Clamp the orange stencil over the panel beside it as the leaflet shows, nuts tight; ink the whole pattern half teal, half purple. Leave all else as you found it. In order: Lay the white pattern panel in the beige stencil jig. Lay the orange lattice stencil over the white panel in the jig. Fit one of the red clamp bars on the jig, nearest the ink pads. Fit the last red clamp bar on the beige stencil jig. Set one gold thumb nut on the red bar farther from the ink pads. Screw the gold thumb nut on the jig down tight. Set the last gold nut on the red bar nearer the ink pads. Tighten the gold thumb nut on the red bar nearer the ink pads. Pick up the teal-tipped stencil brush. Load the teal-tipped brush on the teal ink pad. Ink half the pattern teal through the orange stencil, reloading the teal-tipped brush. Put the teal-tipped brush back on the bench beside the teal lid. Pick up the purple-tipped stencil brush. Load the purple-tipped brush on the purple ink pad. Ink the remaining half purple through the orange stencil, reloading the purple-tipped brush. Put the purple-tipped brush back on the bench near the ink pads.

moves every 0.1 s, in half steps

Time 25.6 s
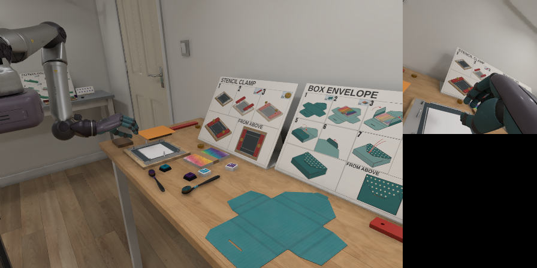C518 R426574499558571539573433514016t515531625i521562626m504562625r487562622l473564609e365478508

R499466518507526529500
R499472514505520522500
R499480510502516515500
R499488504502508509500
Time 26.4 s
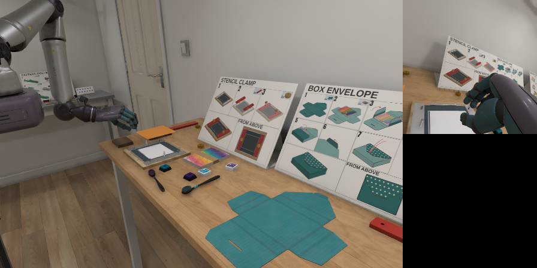C518 R426569502551579534584446500016t515531625i521562626m504562625r487562622l473564609e370460502

R497506520497496495500t500498500i500503500m500502501r500503500l500503500
R493512546496490491500
R489518567495486488500m500502500
R485526591492482483500
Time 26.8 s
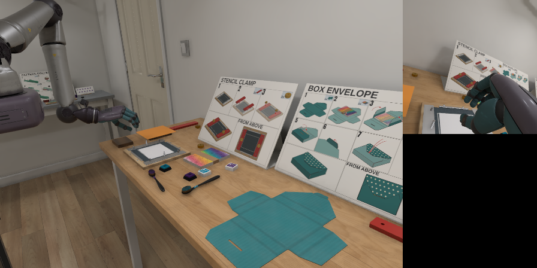C518 R425571511553577535581441506020t515530625i521565626m504564626r487565622l473567610e368463504

R484530605490478481500
R481534615489476479500
R481534617489476479500e461558515
R480534619489476479500
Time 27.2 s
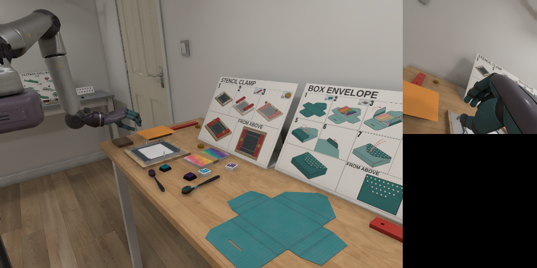C518 R422578532558573537571433521020t515530625i521565626m504564625r487565622l473567610e362471507

R481532617489478479500
R483530609489480479500
R484526595490482481500
R488518571493486486500
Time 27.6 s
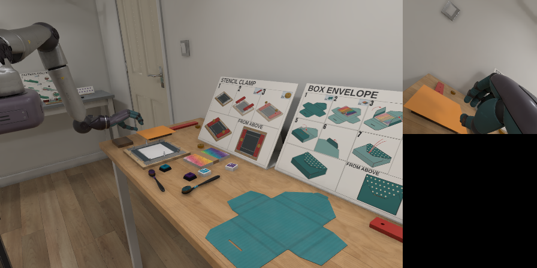C518 R419583551562568540559427534020t515530625i521565626m504564625r487565622l473567610e358481508

R493512546496490491500
R495506521
R498502508
hold
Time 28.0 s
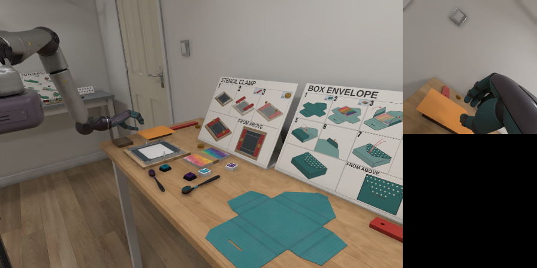C518 R418584555562567541556425537020t515530625i521565626m504564625r487565622l473567610e357485509

hold
hold
R500504498
R500514498
R502530499
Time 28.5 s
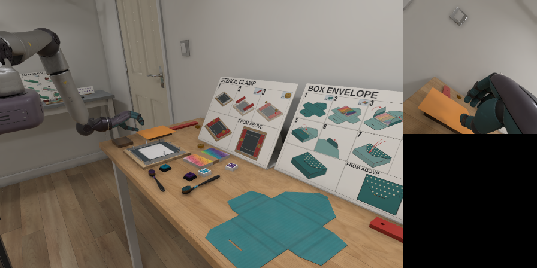C518 R418586556562567541556425537020t515530625i521565626m504564625r487565622l473567610e357486509

R504542499500498500500
R506544501
R504540501
R504530501
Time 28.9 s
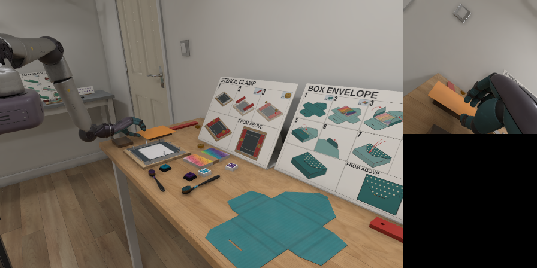C518 R419593556562567541555425537020t515530625i521565626m504564625r487565622l473567610e359493509

R504520501
R508510502
R511504505
R515500508
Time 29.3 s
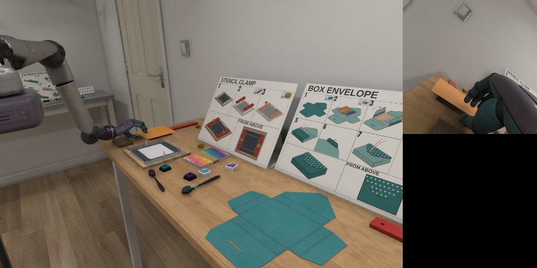C518 R421596557562567541555425537020t515530625i521565626m504564625r487565622l473567610e360497509

R516498508
R513498507
R509498504t501499500
hold
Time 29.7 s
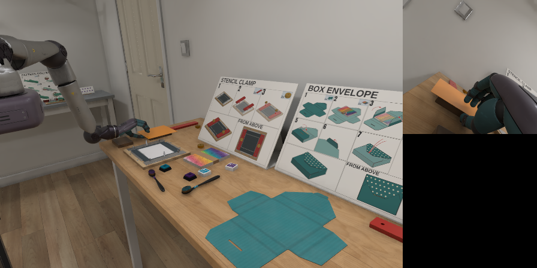C518 R423596559562567541555426537020t515530624i521565626m504564625r487565622l473567610e361497509

R502498499
hold
Rt500505500i500493500m500495500r500495500l500494500
hold
Rt500505500i500493499m500495500r500495500l500494500
